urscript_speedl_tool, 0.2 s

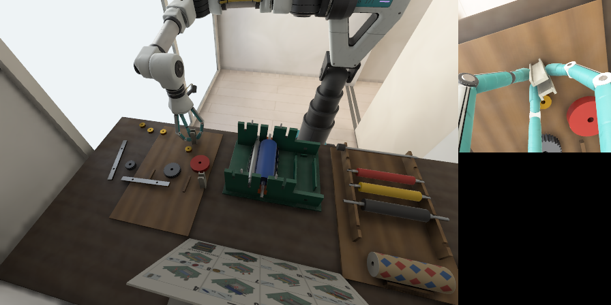R -172 602 578, 6 100 0, 51 -3 -86, 17, tips 0 -10 200, 18 12 203, -10 7 199. Base. Camera 644, -3 77 63, 100 4 0

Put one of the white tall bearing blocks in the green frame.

speedl(in_tool([0.000, 0.000, 0.000, 0.00, 0.00, 0.00]), a=5)
rq_move(252)
set_thumb([0.000, 0.000, 0.000])
set_index([0.000, 0.000, 0.000])
set_middle([0.000, 0.000, 0.000])
set_base([0.000, 0.000, 0.00])
